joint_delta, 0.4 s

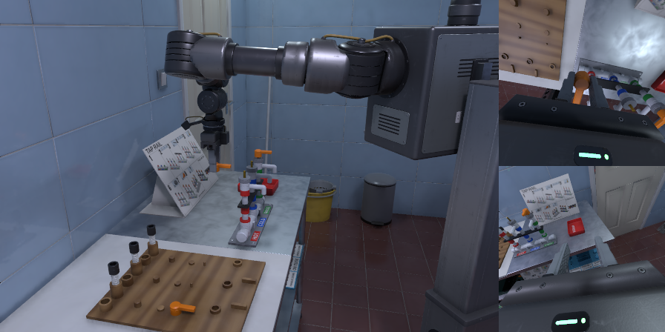R joints 80 54 -123 105 20 -7 -104, 605 -214 296, 66 67 -34, 71 -70 0, 48. L joints 100 60 -114 100 -74 2 4, 479 461 275, 0 0 -100, 81 -58 0, 27. Torso joints 933. Camera -646 788 682, 88 -35 -33, -37 -93 -1

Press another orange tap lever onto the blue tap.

R500500500500500500500500 L513334478439530547611473 T499
